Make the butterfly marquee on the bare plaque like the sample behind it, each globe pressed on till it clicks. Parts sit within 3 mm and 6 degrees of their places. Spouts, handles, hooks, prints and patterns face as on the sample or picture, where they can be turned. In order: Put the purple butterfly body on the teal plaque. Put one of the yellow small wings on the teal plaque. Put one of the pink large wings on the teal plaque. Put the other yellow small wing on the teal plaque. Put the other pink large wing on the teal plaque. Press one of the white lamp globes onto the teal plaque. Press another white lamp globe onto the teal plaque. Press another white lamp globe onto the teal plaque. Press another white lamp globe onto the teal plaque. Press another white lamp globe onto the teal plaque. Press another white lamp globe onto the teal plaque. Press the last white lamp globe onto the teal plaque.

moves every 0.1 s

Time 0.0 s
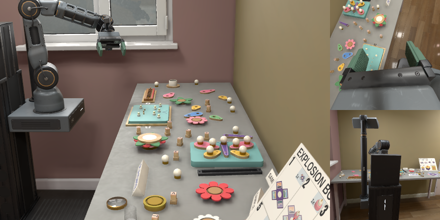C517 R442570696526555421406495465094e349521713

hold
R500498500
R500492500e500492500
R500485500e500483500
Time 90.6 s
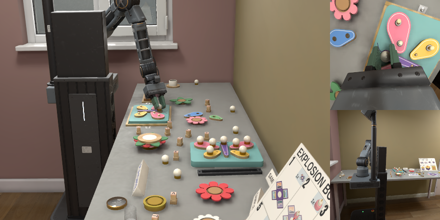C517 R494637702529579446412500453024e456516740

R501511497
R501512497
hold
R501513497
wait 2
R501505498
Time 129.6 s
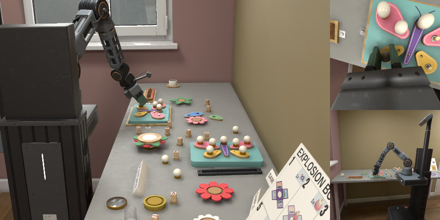C517 R471637722551583521537500407024e427522671

R500501499
hold
hold
R500501500
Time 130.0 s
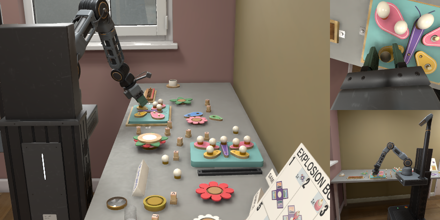C517 R471637722551583521537500407037e427522671

hold
hold
hold
R500488500501501499500
R503476498503501498513
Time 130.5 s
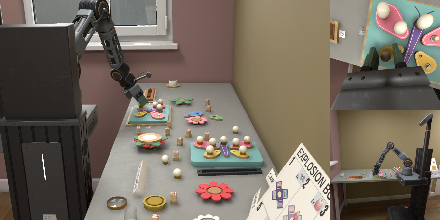C517 R471637722551583521537500407037e427521670

R515473489504500499500
R528477480503499502500
R537486474502499503500
R540495471501499503500
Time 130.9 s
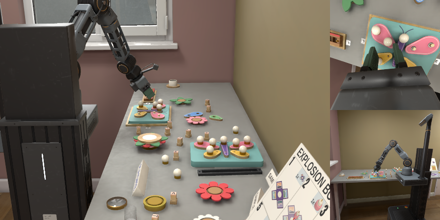C517 R482625714550583525537505407043e430514660

R541500471501498504500
R541501471501498504500
R541501471501497503500
R541501472501496503500
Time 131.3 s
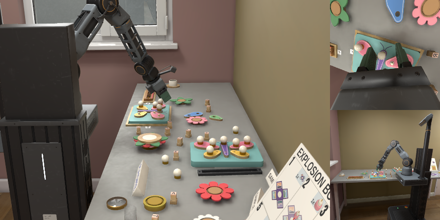C517 R501626701545585528540509409050e441514652

R541501471502495502500
R541501471502494502500
R541500472501493501500
R541500472501493500500
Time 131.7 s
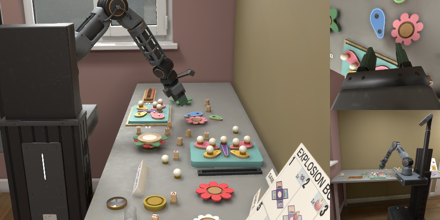C517 R519626688539585534549513414050e451518644

R541501471501492499500
R542500471501492499500
R542500472501492498500
R542501472500491497500
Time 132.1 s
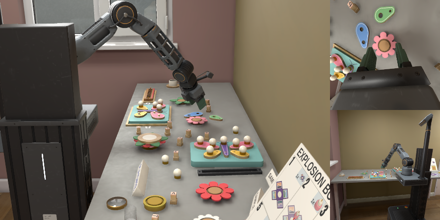C517 R535626676536585540558514419050e461525635

R542501471500491496500
R542502471499492496500
R542505471498492495500
R542507472498493494500
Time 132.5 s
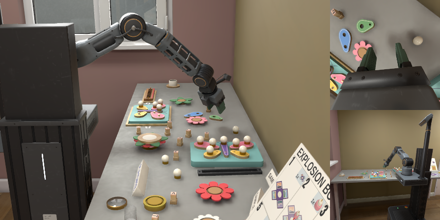C517 R556628661534583544570508429050e470537628

R541510472499496494500
R538512474499499494500
R529511481500502494500
R519508488501503495500
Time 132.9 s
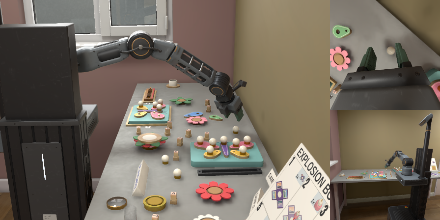C517 R572633650540581544573501431050e477552622

R510503494
hold
hold
hold
hold
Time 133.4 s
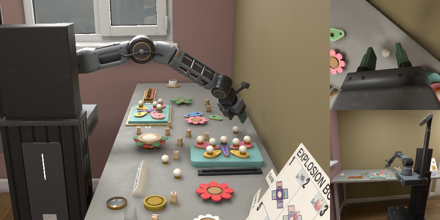C517 R574634648542579544572500430050e478555621

hold
R500500501
hold
R500500501
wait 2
